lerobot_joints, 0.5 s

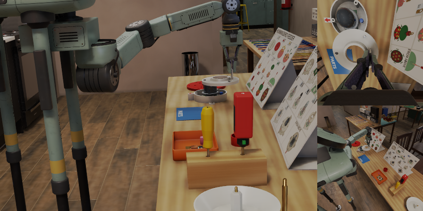R joints -77 103 80 72 81 103 92, 687 382 950, 0 0 -100, 100 1 0, 4. Torso joints 603. Base. Camera 491 -1420 1291, -5 96 -26, 100 4 -6
{"j1.pos": -76.9, "j2.pos": 102.7, "j3.pos": 79.8, "j4.pos": 72.2, "j5.pos": 80.5, "j6.pos": 103.2, "j7.pos": 92.0, "grip.pos": 4, "t1.pos": 603.3, "forward.pos": 0.0, "left.pos": 0.0, "turn_left.pos": 0.0}

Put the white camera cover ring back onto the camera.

{"j1.pos": -78.1, "j2.pos": 101.7, "j3.pos": 82.1, "j4.pos": 58.1, "j5.pos": 84.1, "j6.pos": 102.6, "j7.pos": 108.1, "grip.pos": 0, "t1.pos": 603.3, "forward.pos": -0.1, "left.pos": 0.2, "turn_left.pos": 0.0}
